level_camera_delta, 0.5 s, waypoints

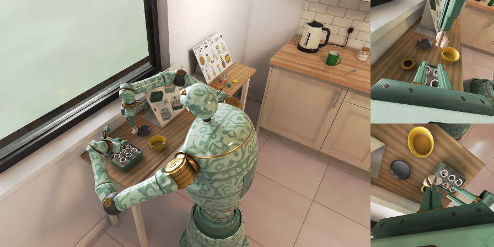R -292 972 1115, -1 100 -1, 14 0 -99, 4. L -341 1036 1044, 41 50 76, 88 2 -48, 26. Base. Camera 1983, 0 66 75, 100 0 0

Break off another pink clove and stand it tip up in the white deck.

R501500501500547500496 L529463511511501494500 B500500500
